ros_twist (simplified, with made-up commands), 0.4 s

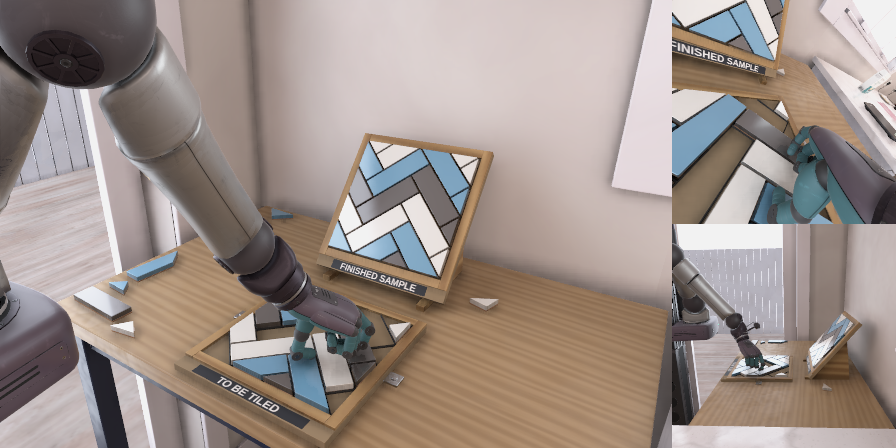R 365 -320 22, 2 1 -100, 59 -81 0, 30, tips 16 15 107, 16 78 107, 7 44 71, -10 41 62, -21 39 56. Base. Camera -192 -581 501, 84 38 -40, 41 -91 0

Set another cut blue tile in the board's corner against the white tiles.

twist: {linear: {x: 0.008, y: 0.005, z: 0.053}, angular: {x: 0.00, y: 0.00, z: 0.00}}
gripper: {position: 0.031}
thumb: {thumb_x: 0.000, thumb_y: 0.000, thumb_z: 0.000}
index: {index_x: 0.000, index_y: 0.000, index_z: 0.000}
middle: {middle_x: 0.000, middle_y: 0.000, middle_z: 0.000}
ring: {ring_x: 0.000, ring_y: -0.001, ring_z: 0.007}
little: {little_x: -0.001, little_y: -0.001, little_z: 0.003}
cmd_vel: {linear: {x: 0.000, y: 0.000}, angular: {z: 0.000}}
